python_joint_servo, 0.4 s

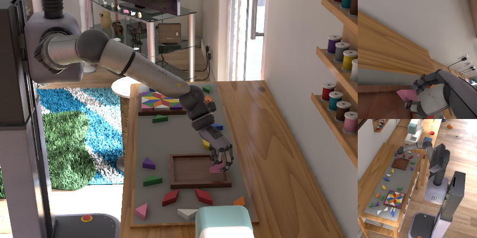R joints 132 54 12 81 -99 -39 76, 545 -469 62, -1 0 -100, 69 -72 0, 20, tips 13 22 104, 20 55 105, 5 54 105, -8 35 50. Torso joints 716. Base. Camera 377 -1762 839, 4 90 -44, 100 -5 -1
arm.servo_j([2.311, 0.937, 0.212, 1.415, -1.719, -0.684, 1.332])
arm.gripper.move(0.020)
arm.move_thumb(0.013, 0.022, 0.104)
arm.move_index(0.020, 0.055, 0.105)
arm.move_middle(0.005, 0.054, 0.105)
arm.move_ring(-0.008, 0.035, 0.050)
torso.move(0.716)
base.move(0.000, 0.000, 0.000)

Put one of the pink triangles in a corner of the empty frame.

arm.servo_j([2.286, 0.947, 0.221, 1.376, -1.698, -0.646, 1.275])
arm.gripper.move(0.005)
arm.move_thumb(0.014, 0.028, 0.103)
arm.move_index(0.020, 0.052, 0.105)
arm.move_middle(0.005, 0.051, 0.104)
